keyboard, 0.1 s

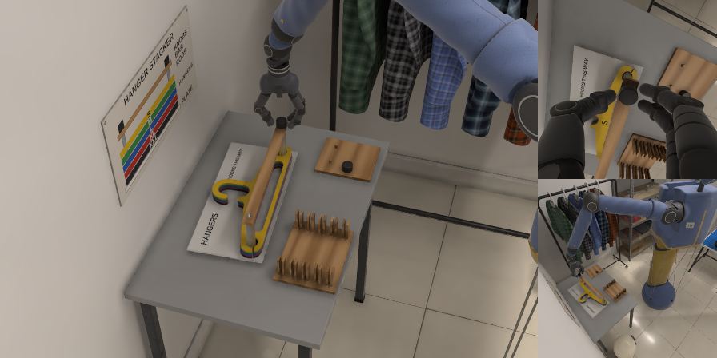R -17 1555 1804, 1 100 0, 100 -1 -2, 37, tips 0 -30 177, 15 29 178, -15 29 178. Base. Camera 2504, -2 71 71, 100 3 0

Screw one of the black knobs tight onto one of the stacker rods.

> d1 q12
